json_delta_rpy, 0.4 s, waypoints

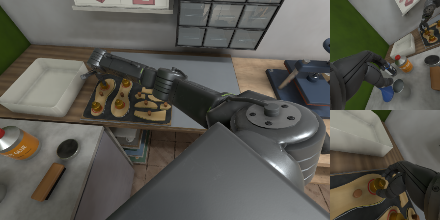R 712 -151 66, 0 0 -100, 100 -9 0, 36, tips 13 15 105, 20 63 106, 5 63 105, -9 34 52, -18 33 47. L 400 340 282, 33 -9 -94, -91 24 -34, 30, tips 13 -18 105, 20 -61 106, 6 -61 106, -8 -34 55, -18 -33 50. Base. Head -40 56. Camera 108 -44 600, 43 -36 -83, -64 -77 0

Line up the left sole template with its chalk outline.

{"right": {"position": {"x": 0.0, "y": -0.5, "z": 3.1}, "thumb": {"thumb_x": 0.1, "thumb_y": -0.6, "thumb_z": 0.0}, "index": {"index_x": 0.1, "index_y": -0.5, "index_z": -0.3}, "middle": {"middle_x": 0.8, "middle_y": 0.0, "middle_z": -0.2}, "ring": {"ring_x": 0.1, "ring_y": -0.2, "ring_z": 4.1}, "little": {"little_x": 0.8, "little_y": 0.0, "little_z": 1.9}}, "left": {"position": {"x": 0.0, "y": -0.1, "z": 0.0}, "rotation": {"roll": 0.1, "pitch": 0.0, "yaw": 0.0}, "grip": 0.38, "thumb": {"thumb_x": 0.1, "thumb_y": -0.1, "thumb_z": 0.0}, "index": {"index_x": -0.1, "index_y": -0.7, "index_z": -0.2}, "little": {"little_x": 0.3, "little_y": -0.1, "little_z": -0.3}}, "head": {"pan": 0.1, "tilt": 0.0}}
